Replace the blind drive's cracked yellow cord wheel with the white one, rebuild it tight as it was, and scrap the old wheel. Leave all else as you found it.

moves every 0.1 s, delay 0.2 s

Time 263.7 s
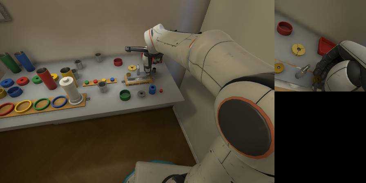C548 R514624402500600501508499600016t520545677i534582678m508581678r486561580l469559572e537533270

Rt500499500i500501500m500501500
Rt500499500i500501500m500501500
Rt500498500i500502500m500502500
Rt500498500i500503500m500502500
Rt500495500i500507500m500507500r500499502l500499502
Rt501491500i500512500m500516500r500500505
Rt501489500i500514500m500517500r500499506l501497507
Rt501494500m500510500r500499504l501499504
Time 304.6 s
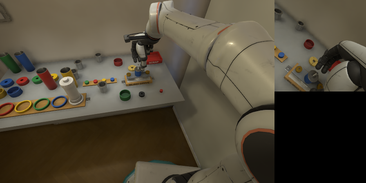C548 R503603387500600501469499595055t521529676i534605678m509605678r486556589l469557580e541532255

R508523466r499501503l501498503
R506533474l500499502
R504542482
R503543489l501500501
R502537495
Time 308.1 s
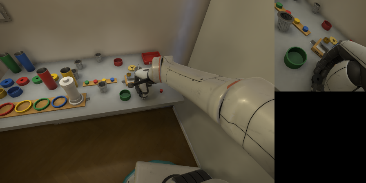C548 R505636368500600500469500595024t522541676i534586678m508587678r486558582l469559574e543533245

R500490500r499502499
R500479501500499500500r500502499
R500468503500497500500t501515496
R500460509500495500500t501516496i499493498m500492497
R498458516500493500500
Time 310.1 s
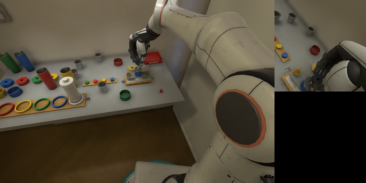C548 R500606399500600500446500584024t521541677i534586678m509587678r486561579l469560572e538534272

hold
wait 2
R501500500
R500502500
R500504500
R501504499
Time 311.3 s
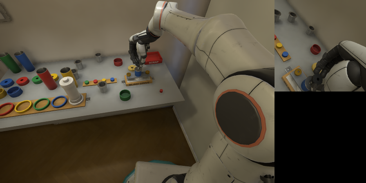C548 R500608399500600500446500584024t521541677i534586678m509587678r486561579l469560572e538534272

R501513499
R500509500500501500500
R500505499500510500500
R501502499500520500500
R501500499500524500500
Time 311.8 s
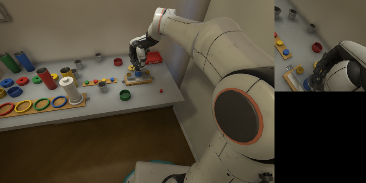C548 R500613399500600500455500589024t521542677i534586678m509587678r486561579l469560572e538534271

R500500499500525500500
R500500499500525500500
R500500499501519500500
R500500499501509499500
hold
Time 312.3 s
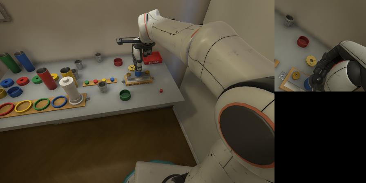C548 R500613399499600501493499600024t520541676i534586678m509588678r486561579l469560572e537533268

hold
Rt503515496i499495499
Rt501507498i499498499m500496498
Rt500499500i500500499m500500501
Ri500501500m500501500
Rt500499500i500502500m500502500
Rt500498500i500502500m500502499
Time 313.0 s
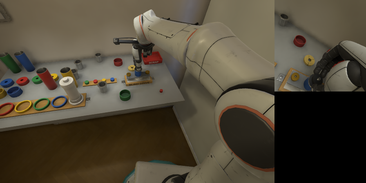C548 R500613399500600500494500600028t520540677i534587678m509590678r486561579l469560572e537533268

Rt500497500i500503500m500503500
Rt501492500i500510501m500510500r500499502l500499502
Rt501488500i500516501m500514500r500497509l501497508
Rt501489500i500515500m500513500r500498506l501498505
Rt500494500r500499504l501498508
Rt500498500r500498505l501499506
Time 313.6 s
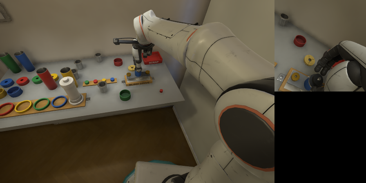C548 R500613399500600500494500600051t521529677i534601678m509602678r486558585l469557577e537533268

hold
Rr500499504
Rr500500503
R500499505500495500500l500500501
R499499513500487500500r500501502
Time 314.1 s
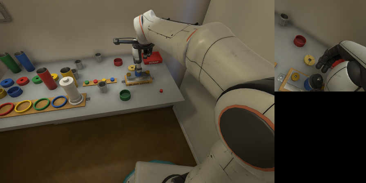C548 R500613399500600500494500600060t521525677i534607678m509607678r486556592l470556584e537533268

R491500516500483500500
R480499512500484501500
R480498515500489501500t501504500
R487498524t501508499
R504498528t499511499
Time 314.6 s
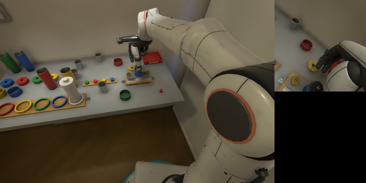C548 R494613405500600499471501596067t521518677i534607678m509607678r486557594l469556585e535535277

R523498523t494512499
R533499505t491506499
R530499482t492499500
R512498471t498496500
R492499472501500500500t501494501
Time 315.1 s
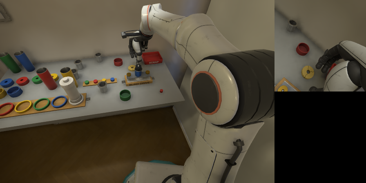C548 R501614413500600499469501595053t520533676i534607678m509607678r486557594l469556585e536536280

R478500483t504494501
R472499497t507498501
R476499512t508503500
R486499525t507509500
R504499528t502512499
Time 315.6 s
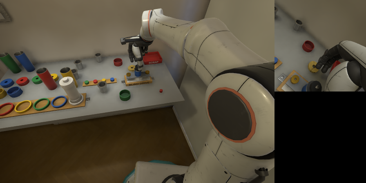C548 R494613405500600500469500595069t520517677i534607678m509607678r486557594l469556585e535535277

R523499523t497512499
R532499505t492506499
R530499483t491499500
R514499471t494496501
R498499471t498493501
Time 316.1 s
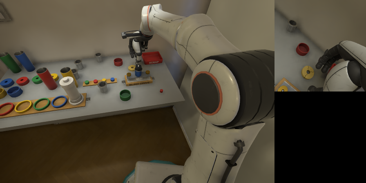C548 R502613412500600500469500595051t521534675i534607678m509607678r486557594l469556585e536536280

R484499481t500494501
R475499491t503496501
R473499504t505499500
R478499517t507504500
R490499526t505509500
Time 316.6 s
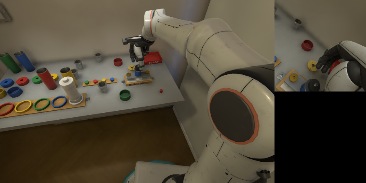C548 R495613405500600500469500595068t518518677i534607678m509607678r486557594l469556585e536534275

R506499528t501512499
R519499521t497510499
R528499509t493504499
R527498495t495500500
R521499482t497497500
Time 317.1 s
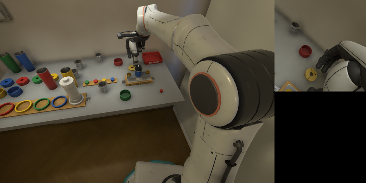C548 R496613415500600499469501595055t524530676i534607678m509607678r486557594l469556585e535537284

R512499481t499496500
R506499490
Rt501498500
hold
R500499499
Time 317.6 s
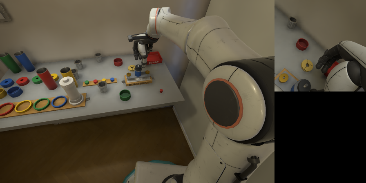C548 R504613410499600500469499595059t520526676i534607678m509607678r486557594l469556585e537535278

R494499492
R484499481
R476498482
R472498494t505501501
R477499512t506505500
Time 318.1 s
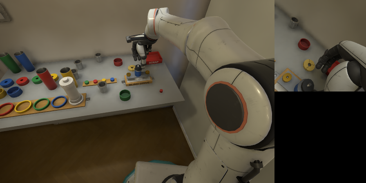C548 R500613405500600500469500595063t516523676i534607678m509607678r486557594l469556585e536534274

R487499525t505510500
R505499528t501513499
R523499523t496512499
R532499505t492505500
R529499483t493499500
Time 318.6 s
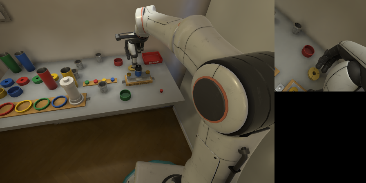C548 R496613414500600499469501595054t527532676i534607678m509607678r486557594l469556585e534537284

R514499471t497495501
R498499473t499493500
R484500481t501493501
R474500491t504495500
R473499505
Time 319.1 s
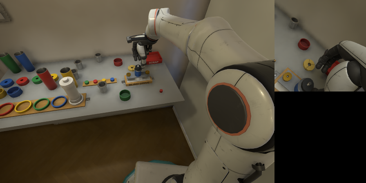C548 R500613404499600501469499595060t517525676i534607678m509607678r486557594l469556585e537534273

R479499518t506503500
R491499525t504507500
R505499528t500510500
R519499521t497510500
R528500509t492506499
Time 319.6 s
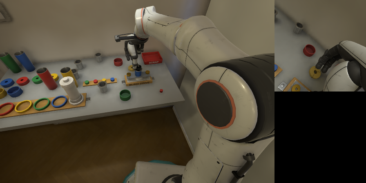C548 R492613411500600499469501595064t528521677i534607678m509607678r486557594l469556585e534537283

R528499495t493501500
R521499482t496498500
R509499474t499496500
R495499473
R483499480t501497500
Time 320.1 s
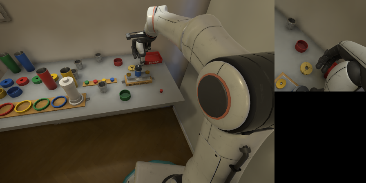C548 R503613409499600500469499595057t520528676i534607678m509607678r486557594l469556585e537535277

R474499490t504498500
R474499505
R479500518t505504500
R491500526t503507500
R505500529t500510500
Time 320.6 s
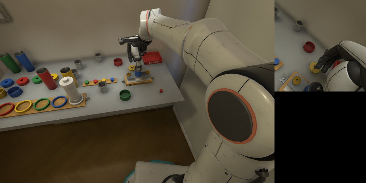C548 R492613407500600500469500595067t523519677i534607678m509607678r486557594l469556585e535535277

R518499522t496511500
R529499511t491509499
R527499495t494502500
R521499482t496497500
R509499475t499496500
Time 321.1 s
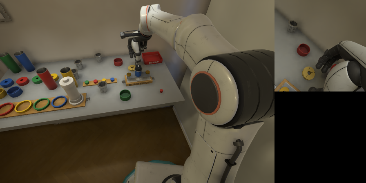C548 R500613415500600500469500595055t523531676i534607678m509607678r486557594l469556585e535536282

R496498474t500496500
R483499480t502496500
R474499490
R473500505t504501500
R478500518t504504500
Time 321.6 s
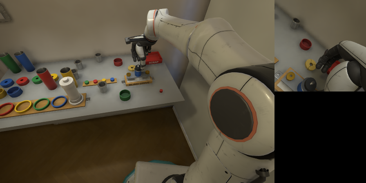C548 R497613404500600501469499595064t519521676i534607678m509607678r486557594l469556585e536534273

R491500526t502507500
R505500529t499510500
R519500521t496509499
R528499511t490508499
R527498495t493501500
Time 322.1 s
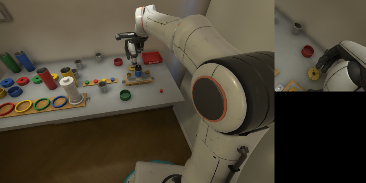C548 R494613414500600499469501595059t529527677i534607678m509607678r486557594l469556585e534537284

R520499482t496497500
R513499481t500496500
R505499491
hold
hold
